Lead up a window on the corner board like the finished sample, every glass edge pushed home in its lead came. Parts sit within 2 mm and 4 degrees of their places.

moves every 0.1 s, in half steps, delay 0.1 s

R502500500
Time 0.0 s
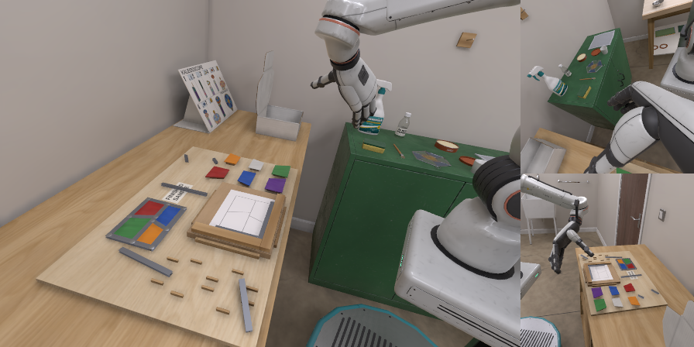C531 R566542445489560579592535485136t521485675i530648677m506649678r482650673l460647646e633468359

Ri499500500m500498500
Ri497500500m500473498r500485502l500497502
Ri494500500m501437479r501441491l502469509
Ri493500499m502425446r502417458l509424494
Rm503449440r503434425l510416453
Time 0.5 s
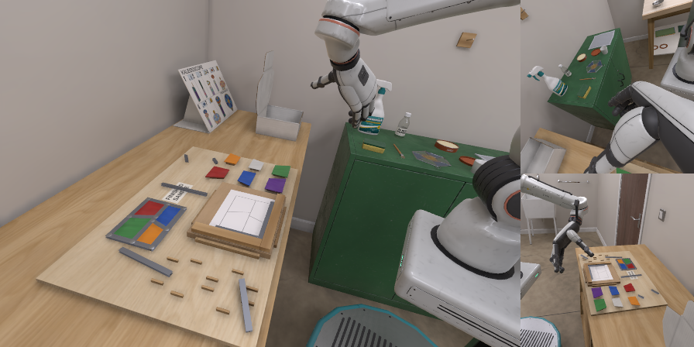C531 R566542445490560579592535485125t521485675i526648677m506613672r482622674l461636651e633468359

Rm502480460r502472437l506450436
Rm501496486l501488454
Rm500499491r501500493l500502481
Rr500500497
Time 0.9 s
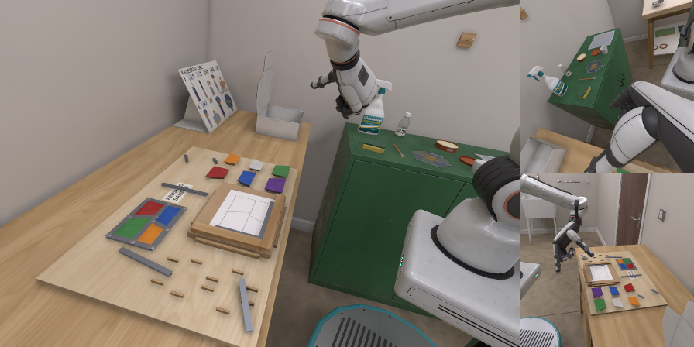C531 R566542445490560579592535485097t521484675i522643678m509562612r485557596l469554592e633468359

R502502500l501501496
R502514500e500516500
R502528500e500532500
R502542500e500542500
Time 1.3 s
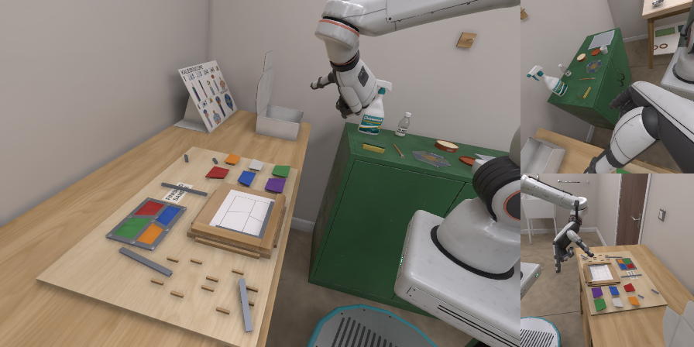C531 R566543445490560579592535485097t521484675i522643678m509562606r486557593l470555585e633469359

R500550500e498542502
R500550500e498542502
R502542500e500542500
R502542500e502542500
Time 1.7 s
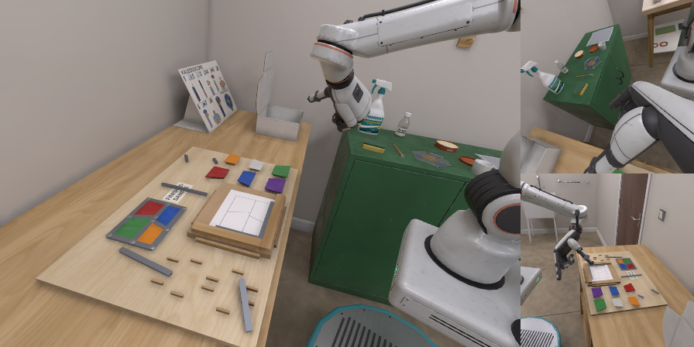C531 R566553445490560579592535485097t521484675i522643678m509562606r486557593l470555585e633478360

R502540500e500540500
R502538500e500540500
R502536500e502540500
R502538500e500542500
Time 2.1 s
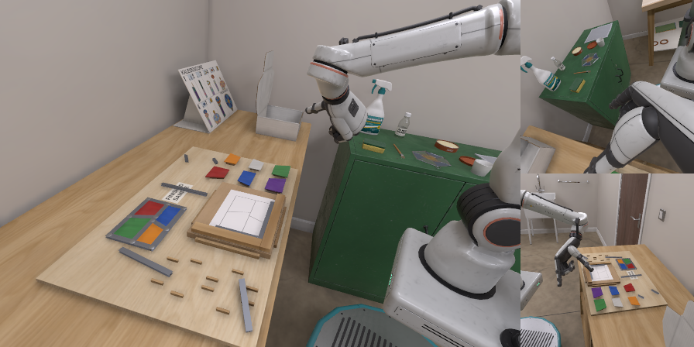C531 R566562445490560579592535485097t521484675i522643678m509562606r486557593l470555585e633487360

R502540500e500542500
R502534500e502540500
R502522500e504536498
hold
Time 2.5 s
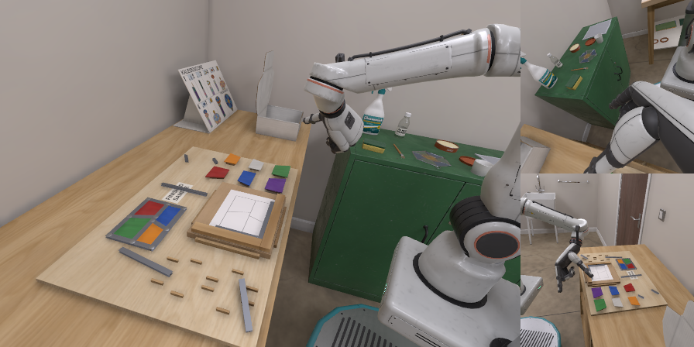C531 R567570445490560579592535485097t521484675i522643678m509562606r486557593l470555585e633496359

hold
hold
hold
hold
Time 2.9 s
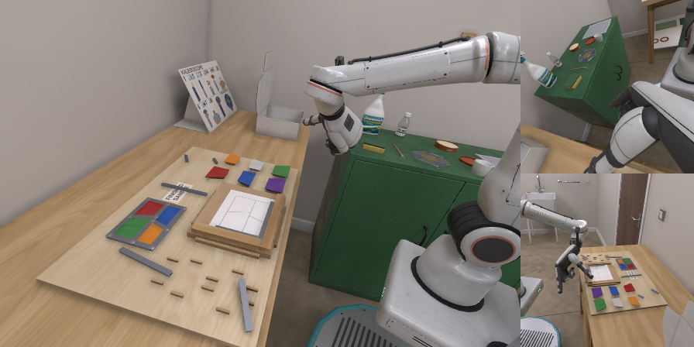C531 R566572445489560579592536485097t521484675i522643678m509562606r486557593l470555585e633498359

R495500508498492500500t500504501i500498500
R490500515498484500500t500509501i500492500
R483498522496474498500t500513501i500492499
R479498526494468495500t500513500i500493498
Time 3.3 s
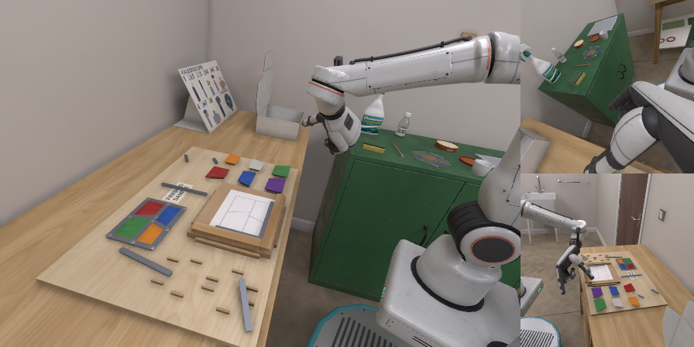C531 R565572446485561578593535490089t522489676i522638679m509562606r486557593l470555585e634498359

R475498525494466495500t500512500i500492499
R473500523494464495500t500512500i500488500
R472500519494464495500t500513500i500486500
R472500517494462495500t500512500i500486497
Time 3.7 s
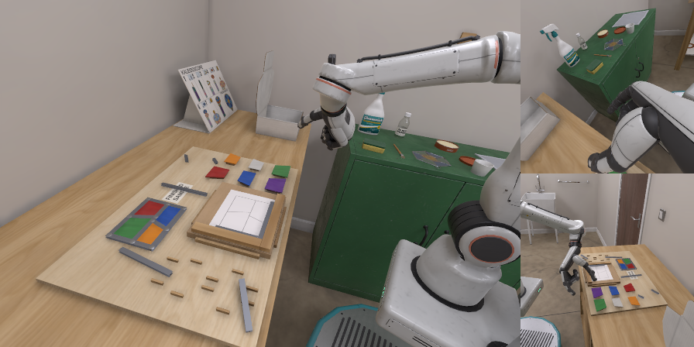C531 R558572452467566568594531515063t522508677i522622678m509562606r486557593l470555585e637498358

R470498515495462493500t500510499i500487489
R471498511495464493500t500509495i501488482
R471500509495464493500t500510487i500496490
R469500509497464492500t501509483i501497491
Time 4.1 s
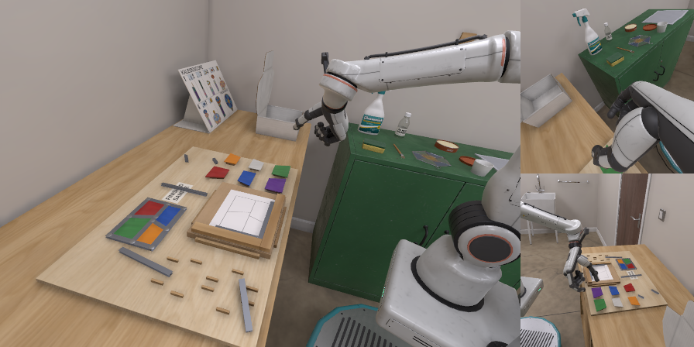C531 R550573454454570554588528539038t522523673i523603662m509562606r486557593l470555585e640498357

R469500507497464490500t500503491i501498495
R469500505497464490500t500503492i500499498
R469500505497464492500t500504498i500497501m500500499r500501499l500500499
R470500503497464490500t500501497i500499499m501500500r500500501l501500500
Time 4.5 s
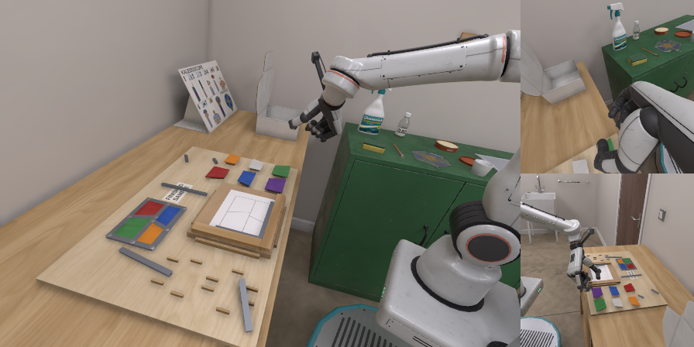C531 R543574455447576538577523560030t522531658i523602658m509562606r486557593l470555585e641498356

R472500503499464490500t500500502i500498499m500500499r500500501
R472500503499464490500t500504500i501495497m500500496r500501497l501501497
R473500503499466488500t500500499i500500499m499500500r500501500l500500499
R473502503499466488500t501499496i500503500m500500502r500500501l500500501
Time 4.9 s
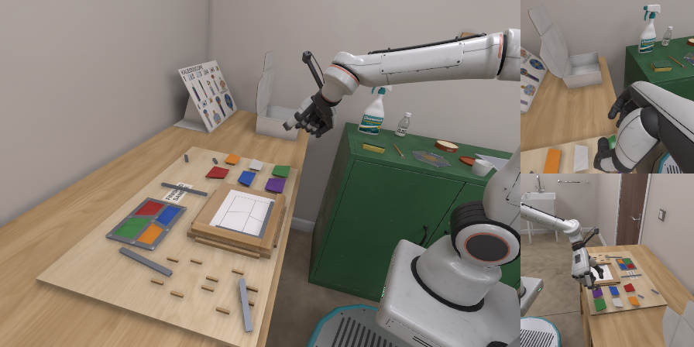C531 R536575455446581522559518578025t522534658i524597656m509562603r486557592l470556583e640498357

R473502503501466490500t501498497
R473502503501466490500
R473502503501468488500
R473502505501468488500
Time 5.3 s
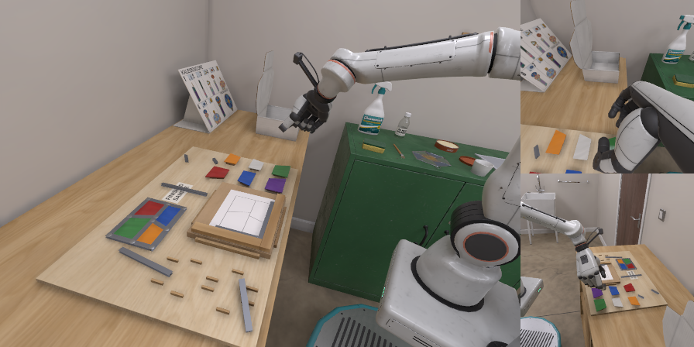C531 R530576454449586509539514591028t523532655i524601656m509562606r486557594l470556585e637498359

R475504507503466488500
R477504507503466488500
R477506507503468488500
R475506509503468488500
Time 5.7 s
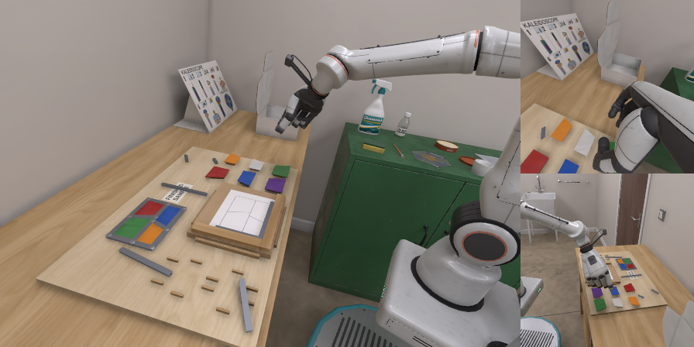C531 R525577455456590499519510598028t523532655i524601656m509562606r486557594l470556585e633498362

R475508511503466488500
R475510511503466488500
R475510511503466488500
R475512511503466488500
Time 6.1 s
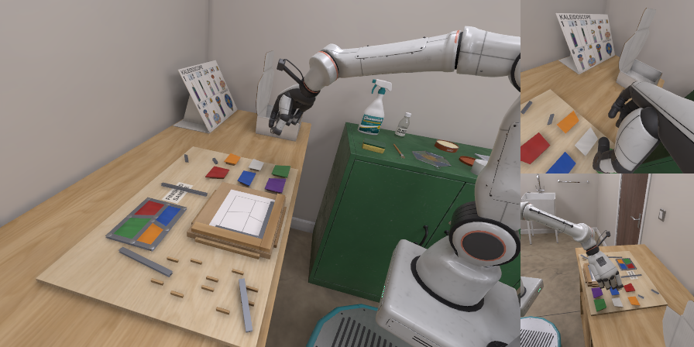C531 R519580457468594490491508599028t523532655i524601656m509562606r486557594l470556585e628499367

R474514513503466490500
R474516513503466490500
R475516511503466490500
R475516511503466492500
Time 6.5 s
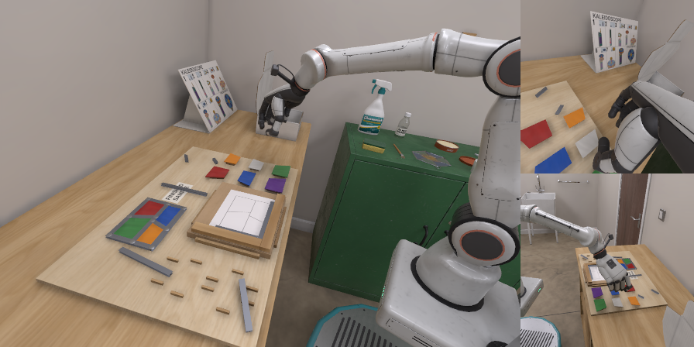C531 R514583460481597485466508594028t523532655i524601656m509562606r486557594l470556585e621502373

R477518511503466494500
R475518511503466494500
R473520511504466496500
R471522511504464496500
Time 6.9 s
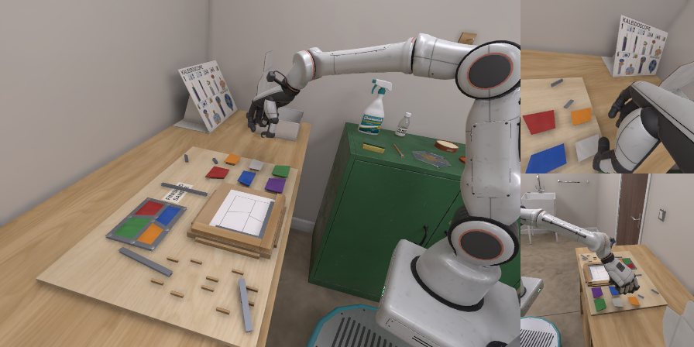C531 R508587462491598483443509582028t523532655i524601656m509562606r486557594l470556585e615505380

R471524511502464498500
R471524509502464500500
R471522509504464502500
R469522507504464502500
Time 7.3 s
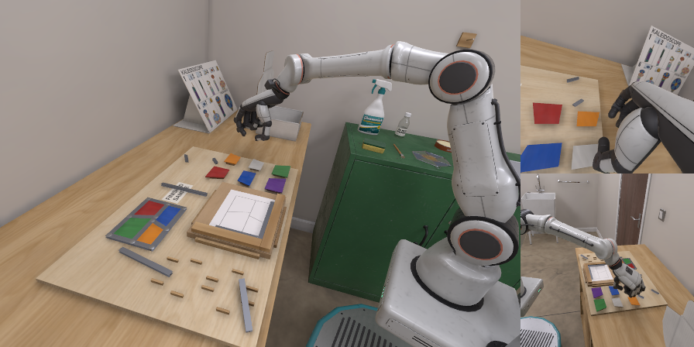C531 R502593464497599483423509563028t523532655i524601656m509562606r486557594l470556585e608510388

R469522507504464504500
R469524507503466506500
R469522507503468508500
R471520505503468508500
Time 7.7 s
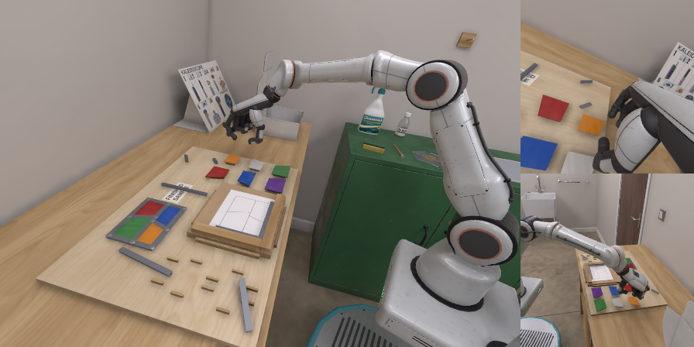C531 R494598466499599486409505540028t523532655i524601656m509562606r486557594l470556585e602516395

R479514504503476506500
R488508501501488506500
R496502498502494504500
R500500498
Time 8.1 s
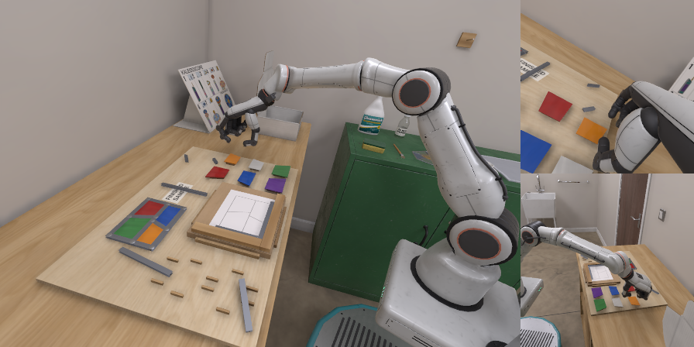C531 R490601467497599487403501526028t523532655i524601656m509562606r486557594l470556585e598522400

hold
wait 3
R502496498
R504496498
hold
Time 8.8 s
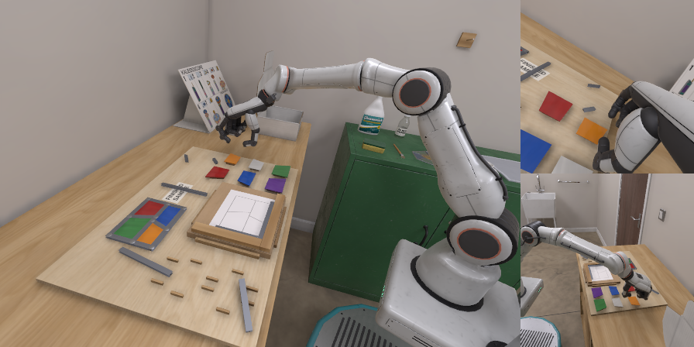C531 R490601467497599488403500525028t523532655i524601656m509562606r486557594l470556585e598522400

hold
hold
R495528489
R492556481500498500500
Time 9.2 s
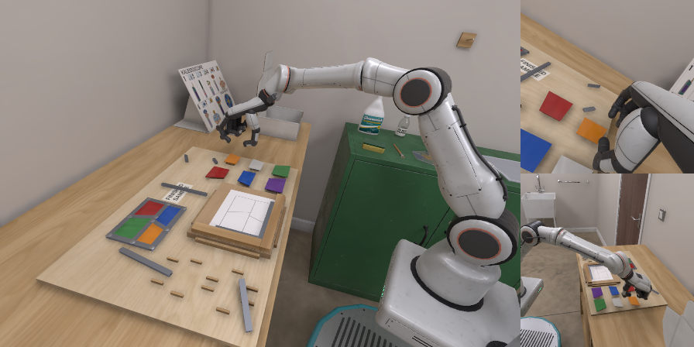C531 R490601467497599488403500525028t523532655i524601656m509562606r486557594l470556585e598521399

R490558479
R492536483500498500500
R497524490
R500520496
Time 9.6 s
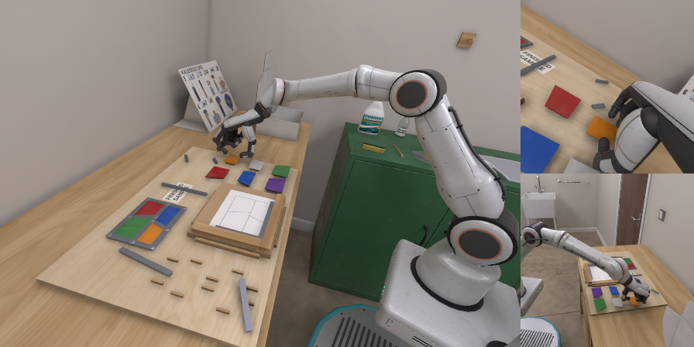C531 R488612463497599487403500524028t523532655i524601656m509562606r486557594l470556585e596523399

R502516498
R502510500
R502504500
hold
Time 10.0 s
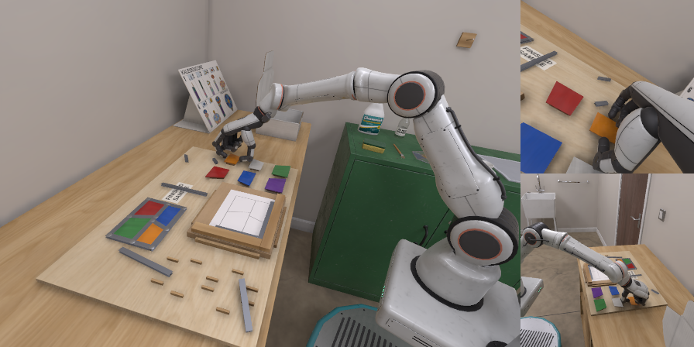C531 R488615463497599487403500524028t523532655i524601656m509562606r486557594l470556585e596523400

hold
Rt501508500i500495500
hold
Ri501495500
Rt500499500i500499500
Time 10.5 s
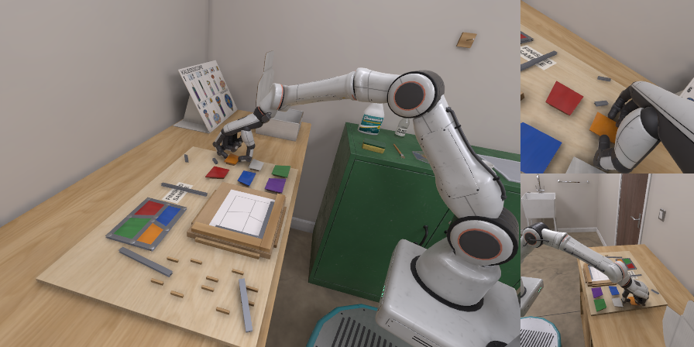C531 R488615463497599487403500524022t524537655i524598656m509562606r486557594l470556585e596523400

Rt500501499i501497499m500500498r500500498l500500498
Rm500500495r500500496l501500496
R502496498t500503499i500496499r500500496
R502490498t500504499m500500495r500500496l501501496
R502484498t500505499i500496499m500500496r500500496l501501496
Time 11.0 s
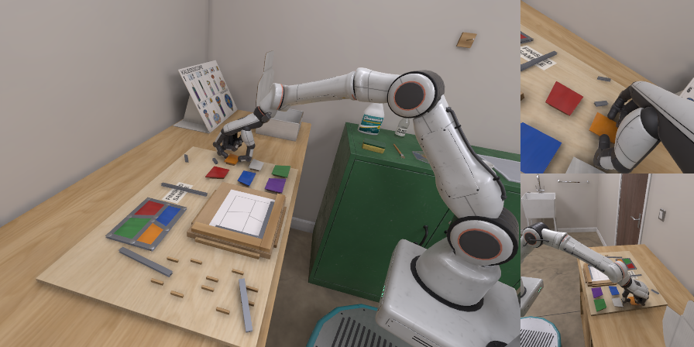C531 R488615463497599487403500524021t524537655i524597656m509562601r486557590l470556581e596523400

R502478500t500506498i501495498m500500496r500501496
R502476500i501494498m500500496r500501496l500501497
R502474500m500500496r500501496l500501497
R500480498m500500496r500501496l500501497
